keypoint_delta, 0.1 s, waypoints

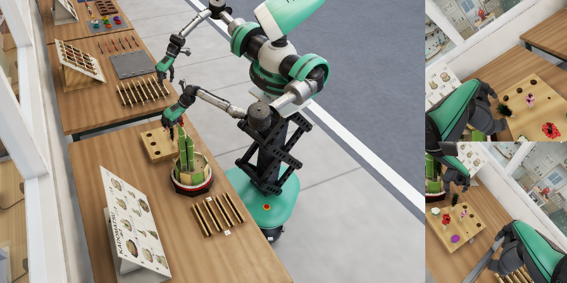R -241 968 1521, 0 100 0, -72 0 -70, 26, tips 14 18 124, 15 76 125, 6 43 75, -10 40 66, -22 39 59. L -200 1043 1266, -6 99 12, 91 0 41, 32, tips 15 -14 124, 15 -79 125, 6 -44 74, -10 -40 66, -21 -39 60. Base. Camera 1241, 0 67 74, 100 0 0

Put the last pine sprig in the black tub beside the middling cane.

R499500500499499495505500502t500500500i501499500m500501500r500500500l500500500 L500521500504501503495501499t500501500i500500500m500500500r499500499l500500499 B500500500
